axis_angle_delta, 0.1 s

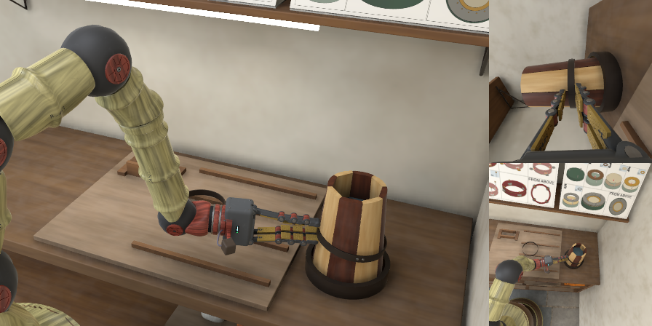R 642 -158 110, 66 -74 -8, -5 6 -100, 21. Base. Camera -134 -713 839, 62 59 -52, 70 -72 1

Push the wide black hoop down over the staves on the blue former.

position: 0.0 0.1 -1.7; rotation: 0.89 0.44 0.15 0.4; gripper: 2.1
base: 0.0 0.0 0.0
